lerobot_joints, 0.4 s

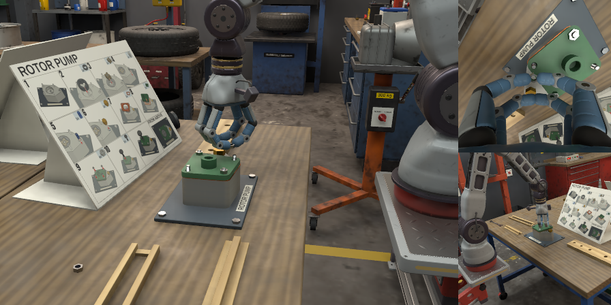R joints 2 15 128 0 36 -49, 716 -19 95, 2 -1 -100, 69 73 1, 7, tips 18 -12 130, 18 11 130, -18 5 129, -18 -5 129. Torso joints 344. Base. Camera 554 849 405, 16 -92 -34, -98 -18 1
{"j1.pos": 2.5, "j2.pos": 15.3, "j3.pos": 127.7, "j4.pos": -0.5, "j5.pos": 36.1, "j6.pos": -48.6, "grip.pos": 6, "thumb_x.pos": 18.3, "thumb_y.pos": -12.2, "thumb_z.pos": 130.2, "index_x.pos": 18.4, "index_y.pos": 11.2, "index_z.pos": 130.5, "middle_x.pos": -18.4, "middle_y.pos": 5.0, "middle_z.pos": 129.0, "ring_x.pos": -18.4, "ring_y.pos": -5.4, "ring_z.pos": 128.7, "t1.pos": 344.1, "forward.pos": 0.0, "left.pos": 0.0, "turn_left.pos": 0.0}

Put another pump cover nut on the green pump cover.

{"j1.pos": 2.5, "j2.pos": 15.7, "j3.pos": 127.8, "j4.pos": -0.4, "j5.pos": 35.5, "j6.pos": -48.5, "grip.pos": 0, "thumb_x.pos": 18.3, "thumb_y.pos": 0.1, "thumb_z.pos": 122.5, "index_x.pos": 18.4, "index_y.pos": -8.5, "index_z.pos": 117.6, "middle_x.pos": -18.4, "middle_y.pos": -12.3, "middle_z.pos": 116.5, "ring_x.pos": -18.4, "ring_y.pos": 11.7, "ring_z.pos": 117.3, "t1.pos": 344.2, "forward.pos": 0.0, "left.pos": 0.0, "turn_left.pos": 0.0}
